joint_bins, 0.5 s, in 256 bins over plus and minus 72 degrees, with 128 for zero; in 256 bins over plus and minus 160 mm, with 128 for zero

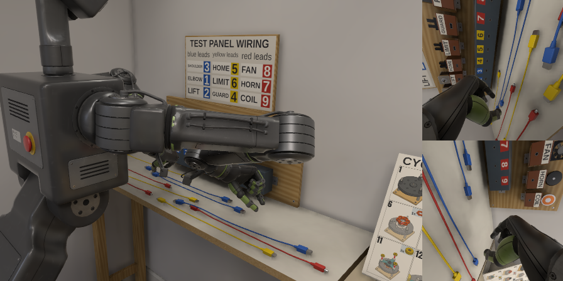R joints 85 46 -115 131 21 -103 64, 423 -267 90, 14 -70 -71, 98 20 0, 16, tips 15 25 124, 15 69 125, 6 43 74, -10 40 66, -22 39 60. L joints 94 16 -123 123 44 -109 88, 409 150 89, 11 70 -70, -99 15 -1, 16, tips 15 -25 124, 15 -68 125, 7 -44 74, -10 -41 66, -22 -39 59. Torso joints 410. Base. Camera -290 -762 509, 70 66 -27, 69 -72 1

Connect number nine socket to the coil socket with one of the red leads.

128 112 134 128 137 117 131 42 128 128 128 128 128 128 128 128 128 128 128 128 128 128 128 140 148 116 142 114 142 118 42 128 128 128 128 128 128 128 128 128 128 128 128 128 128 128 129 128 128 128
